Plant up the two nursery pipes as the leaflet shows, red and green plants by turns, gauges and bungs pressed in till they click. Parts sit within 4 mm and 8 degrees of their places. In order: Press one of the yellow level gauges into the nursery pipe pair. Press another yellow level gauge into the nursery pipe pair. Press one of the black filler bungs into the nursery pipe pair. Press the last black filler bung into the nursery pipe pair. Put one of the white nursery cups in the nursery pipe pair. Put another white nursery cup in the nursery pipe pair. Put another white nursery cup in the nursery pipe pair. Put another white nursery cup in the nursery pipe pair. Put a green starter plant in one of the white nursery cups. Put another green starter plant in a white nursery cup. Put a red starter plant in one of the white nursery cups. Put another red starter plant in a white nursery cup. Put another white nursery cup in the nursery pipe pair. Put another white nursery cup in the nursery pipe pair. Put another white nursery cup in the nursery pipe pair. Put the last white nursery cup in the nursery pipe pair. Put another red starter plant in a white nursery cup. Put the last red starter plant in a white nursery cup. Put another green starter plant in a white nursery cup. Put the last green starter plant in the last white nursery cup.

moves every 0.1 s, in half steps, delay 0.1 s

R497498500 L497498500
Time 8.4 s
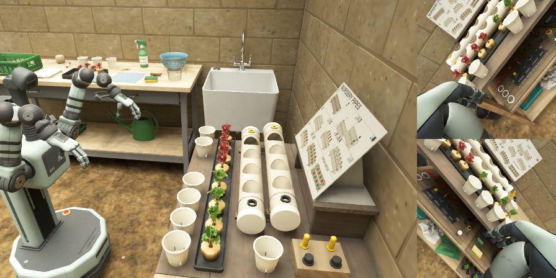C530 R385644457500600499599500485081t513490603i518589604m503590605r489590602e315618497 L405653566499600500401499515081t513510603i518411604m503410605r489410602e336621614

R497496500 L498496501
R498490501e503492500 L498490501e502492499
R498482501e501482502 L497482500e503482500
R498474501e503474503 L497474500e503474500
R497466500e503466500 L498466501e503466500
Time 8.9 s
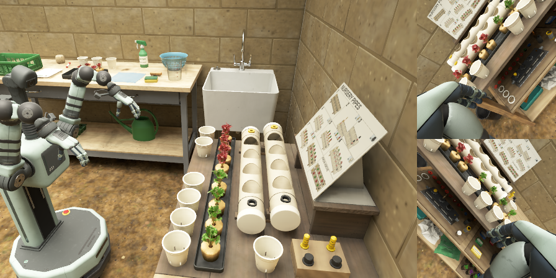C530 R385641457500600499599500485081t513490603i518589604m503590605r489590602e315616497 L404650566499600500401499515081t513510603i518411604m503410605r489410602e335619614

R497458500e502460499 L498458501e502460499
R497450500e499458493 L497450500e499456496
R498446501e499458490 L497446500e498456491
R498450501e501458492 L497448500e499456493
R497456500e500458497 L498456501e502458499
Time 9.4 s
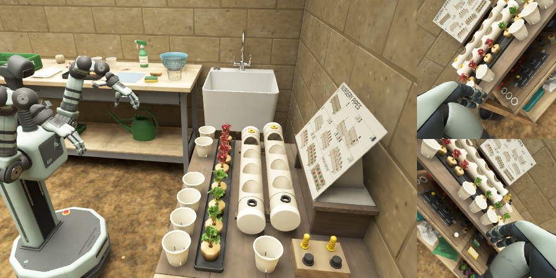C530 R385629457500600499599500485081t513490603i518589604m503590605r489590602e315605495 L404638566499600500401499515081t513510603i518411604m503410605r489410602e335609613

R497458500e502458499 L498458501e503458500
R498456501e502458499 L498458501e503458500
R498454501e502458499 L497456500e502458499
R497458500e503458500 L497458500e503458500
R497458500e503458500 L497456500e502458499
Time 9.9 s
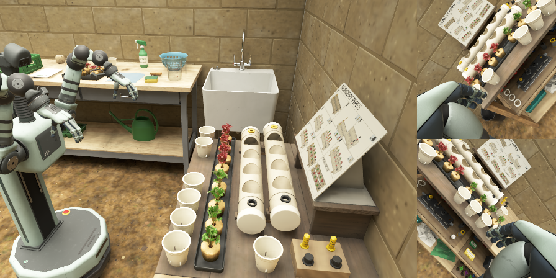C530 R385617457500600499599500485081t513490603i518589604m503590605r489590602e314594495 L404626566499600500401499515081t513510603i518411604m503410605r489410602e335597613

R498458501e503458500 L498458501e503458500
R498456501e502458499 L498456501e502458499
R497456500e503458500 L498456501e502458499
R497454500e502458499 L497454500e502456499
R497458500e503458500 L497458500e503458500
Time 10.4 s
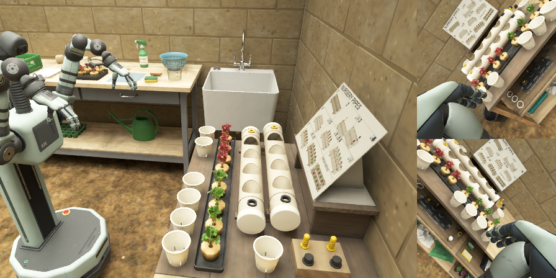C530 R385606457500600499599500485081t513490603i518589604m503590605r489590602e314583495 L405615566499600500401499515081t513510603i518411604m503410605r489410602e335586613

R497456500e502458499 L498456501e502458499
R498454501e502458499 L498454501e502458499
R498454501e502458499 L497454500e500456497
R497458500e503458500 L497458500e503458500
R497460500e501458502 L497460500e503458500
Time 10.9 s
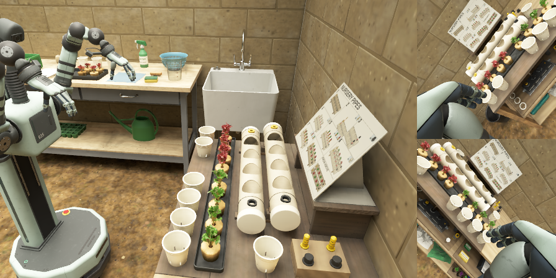C530 R385594457500600499599500485081t513490603i518589604m503590605r489590602e314571495 L405603566499600500401499515081t513510603i518411604m503411605r489410602e335574613

R498456501e502458499 L498456501e502458499
R497456503e503458500 L498456501e502458499
R496456501e503458500 L497456500e503458500
R497456500e503458500 L497456500e503458500
R498454501e503458497 L498454501e502458499
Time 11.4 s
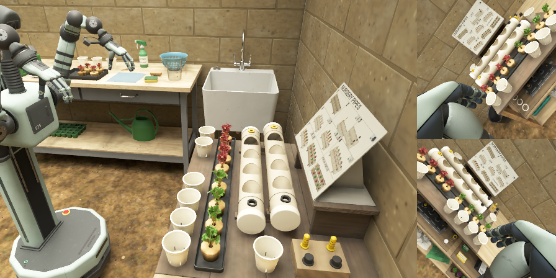C530 R385583457500600499599500485081t513490603i518589604m503590605r489590602e314560495 L405592566499600500401499515081t513510603i518411604m503410605r489410602e335563613

R498456501e502458499 L498456501e502458499
R497460500e503458503 L497460500e501460502
R497466500e505460509 L496466501e505460506
R497474503e505466509 L496474501e505468506
R497482503e504480505 L498482501e503480503
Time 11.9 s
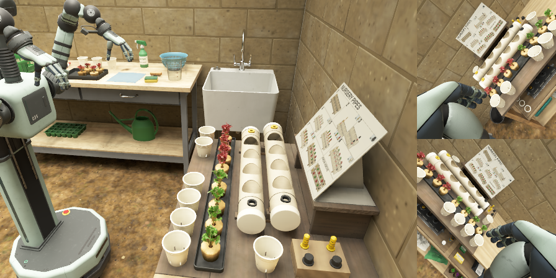C530 R385573457500600499599500485081t513490603i518589604m503590605r489590602e315548496 L404582566499600500401499515081t513510603i518411604m503410605r489410602e335551613

Le502492499
hold
hold
hold
hold
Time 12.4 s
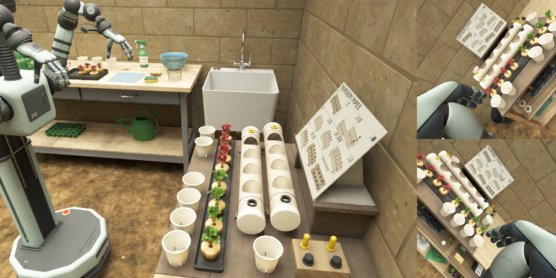C530 R385572457500600499599500485081t513490603i518589604m503590605r489590602e315545497 L405580566499600500401499515081t513510603i518411604m503411605r489410602e336549614

hold
B502499502
B508496507
B515493513
B521489520
L505502496 B527486525
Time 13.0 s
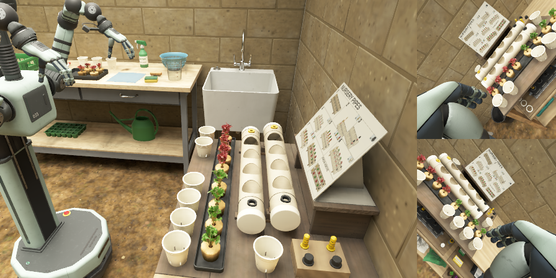C530 R391571457500600499599500487081t513490603i518589604m503590605r489590602e319545496 L407580567500600500401500513081t513510603i518411604m503411605r489410602e337549613

B533484530
R499498498 B539482535
B544480540
B549477545
B552475548
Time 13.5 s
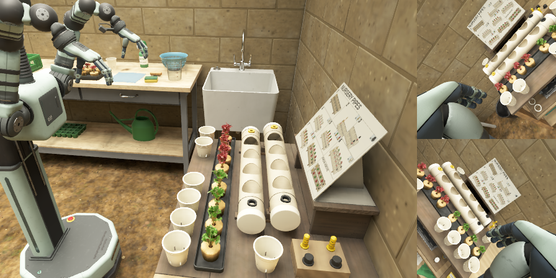C530 R420571459500600499600500500081t513490603i518589604m503590605r489590602e342545489 L422580571499600500400499500081t513510603i518411604m503411605r489410602e346549608

B556474551
B558474553
B560473555
B561472555
B561472555
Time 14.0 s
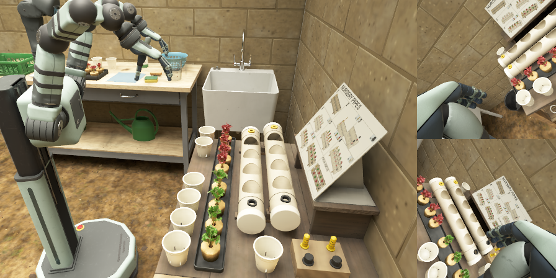C530 R464571470500600499598500520081t513490603i518589604m503590605r489590602e380545484 L445580580499600500402499481081t513510603i518411604m503410605r489410602e362549601

B561472555
B559473555
B558474553
B555475550
B552476547
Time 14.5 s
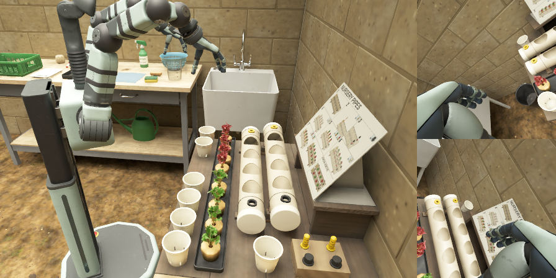C530 R506571490500600499592500539081t513490603i518589604m503590605r489590602e421545487 L465580593499600500408499461081t513510603i518411604m503410605r489410602e379549598

B548477544
B542480539
B538482535
B532485530
B526487524
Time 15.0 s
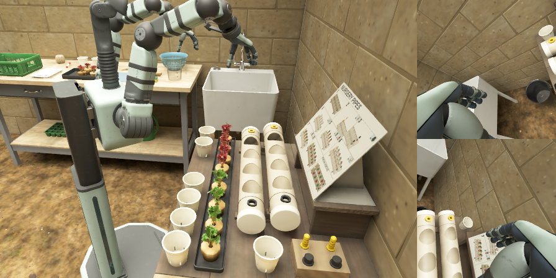C530 R534571510500600499585500552081t513490603i518589604m503590605r489590602e451545495 L478580606499600500415499448081t513510603i518411604m503410605r489410602e393549598

B520490518
B514493512
B507497507
hold
hold
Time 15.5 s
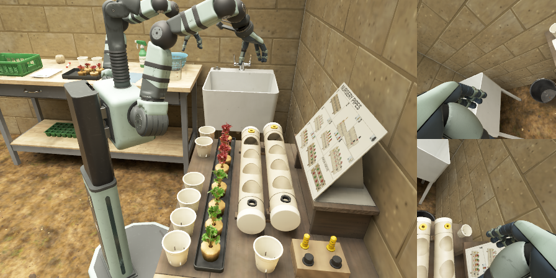C530 R543572518500600499583500556081t513490603i518589604m503590605r489590602e463545499 L482580611499600500417499444081t513510603i518411604m503410605r489410602e398549599

hold
hold
hold
hold
hold
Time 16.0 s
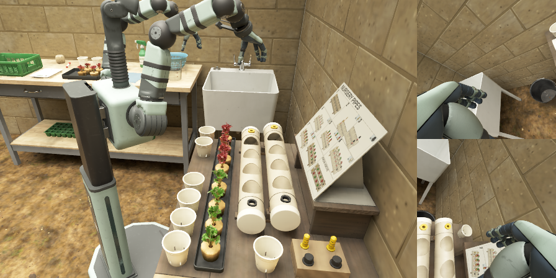C530 R542571518500600499583500556081t513490603i518589604m503590605r489590602e463545500 L481580611499600500417499444081t513510603i518411604m503410605r489410602e398549599

hold
hold
hold
R509514471500506500500t500502501i500498501m500498500r500498500
R520530440500512500500t500505501i500495501m500494500r500495500
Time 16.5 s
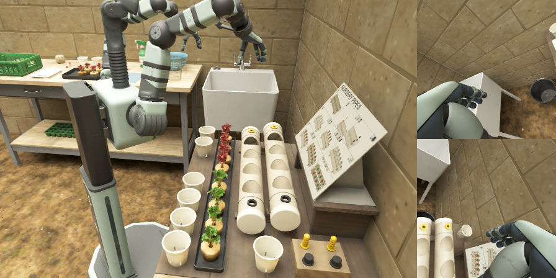C530 R542571518500600499583500556081t513490603i518589604m503590605r489590602e463545500 L481580611500600500417499444081t513510603i518411604m503411605r489410602e398549599

R526546420500516500500t500508501i500492501m500491500r500491500
R528556413502518499500t500510500i500490500m500490500r500490500
R529560411502520499500t500511500i500490500m500489500r500489500
R528562413500520500500t500511500i500490500m500489500r500489500
R528562413499520498500t500505500i500497500m500498500r500494500
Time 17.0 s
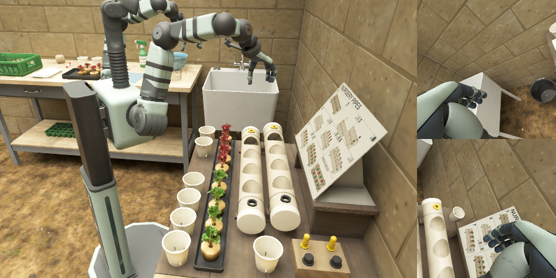C530 R550585496500600500591500542060t513503604i518575605m503576605r490576602e466546501 L481580611499600500417499444081t513510603i518411604m503410605r489410602e398549599

R529562414499518498500t501521498i500489499m500495499r500495500
R527562415500518500500t500502500i500499500m500498500r500499500
R529564414500518500500t500504500i500497500r500498500
R529564414500520500500t499494500i500501500m500498500
R527564415500520500500t500497500m500498500
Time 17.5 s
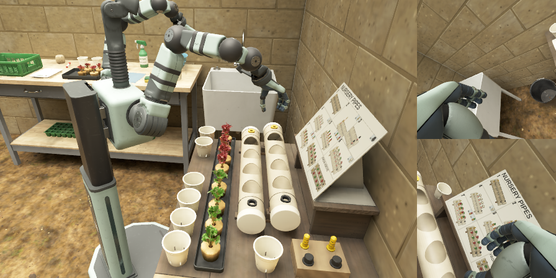C530 R558603473500600500596500526044t513513604i518569605m503570605r490570602e476549498 L481580611499600500417499444081t513510603i518411604m503410605r489410602e398549599

R526562417499518498500t500497500
R526562417499518498500
R527564418499518498500
R527566418500518500500
R527566418500518500500
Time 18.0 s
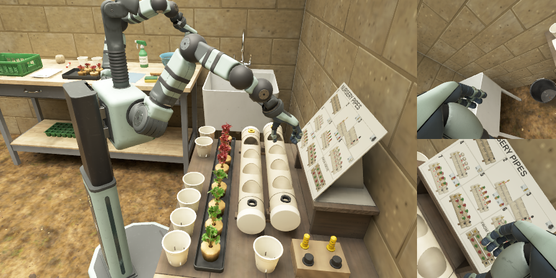C530 R565620451500600499600500509046t513510604i518568605m503569605r490570602e489554488 L481580611499600500417499444081t513510603i518411604m503410605r489410602e398549599

R527566418499518498500
R526568420499518498500
R525568422502518499500
R525570422502516499500
R525572422499516498500
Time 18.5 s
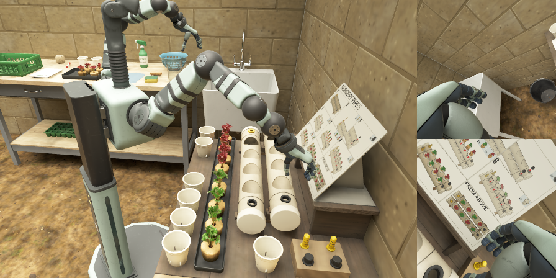C530 R573639429500600500600500493046t513510604i518568605m503569605r490569602e502563473 L481580611499600500417499444081t513510603i518411604m503410605r489410602e398549599

R525574425499518498500
R524578429499516498500
R520580435499514498500
R517580443500512500500
R511570461500510500500
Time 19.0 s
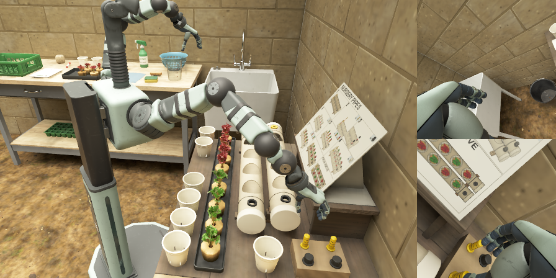C530 R579660409500600499598500479046t513510604i518568605m503569605r490569602e510579458 L481580611499600500417499444081t513510603i518411604m503410605r489410602e398549599

R507554478499506498500
R501528492
hold
hold
hold
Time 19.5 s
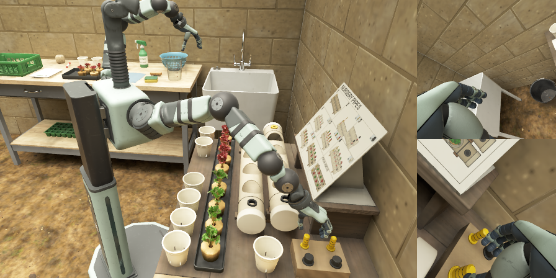C530 R581670405501600499597499475046t513510604i518568605m503569605r490569602e513588452 L481580611499600500417499444081t513510603i518411604m503410605r489410602e398549599

hold
hold
hold
R497496503
hold
hold
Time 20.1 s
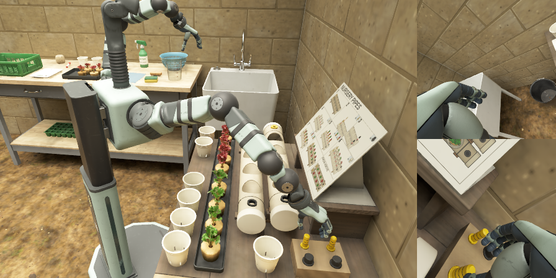C530 R581670405501600499597499475046t513510604i518568605m503569605r490569602e513588452 L481580611499600500417499444081t513510603i518411604m503410605r489410602e398549599

hold
R489504491502500499500t500502500i500498500m500498500r500498500
R483512483503500497500t500505500i500495500m500495500r500495500
R484530485t500509500i500491500m500492500r500492500
R491544492t500511500i500490500m500490500r500490500
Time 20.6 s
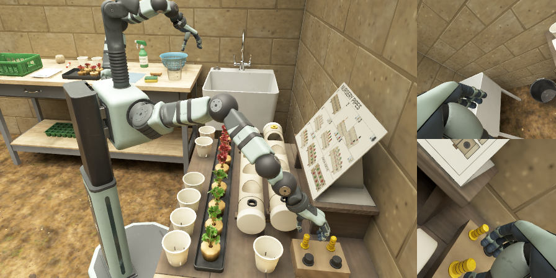C530 R579672403502600500597498475040t513513604i518565605m503565605r490566602e512589450 L481580611499600500417499444081t513510603i518411604m503410605r489410602e398549599

R496542498t500511500i500489500m500489500r500489500
R498530501t500510500i500489500m500489500r500488500
R497514503t500509500i500495500m500495500r500495500
Rt500503500i500495500m500495500r500495500
Rt500502499i500498499m500499500r500494500
